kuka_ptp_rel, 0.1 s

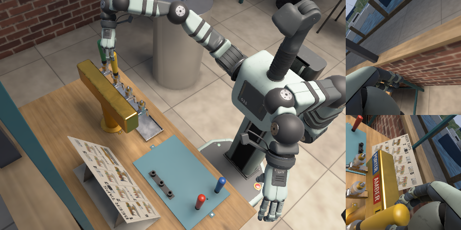R joints 146 45 9 44 54 -82 -128, 480 -513 382, 0 0 -100, 67 74 0, 25, tips 12 20 104, 21 58 105, 5 58 105, -8 36 47. L joints 166 4 17 71 74 -47 -13, 498 302 542, 1 0 -100, -66 -75 -1, 81, tips 13 10 103, 18 -89 104, 3 -89 105, -11 -90 102. Torso joints 690. Base. Camera 862 337 1237, -39 -43 -81, -80 60 7

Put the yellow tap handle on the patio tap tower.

R: GRIP(10.4)
R: SET_thumb({thumb_x 1.1, thumb_y -0.2, thumb_z 0.0})
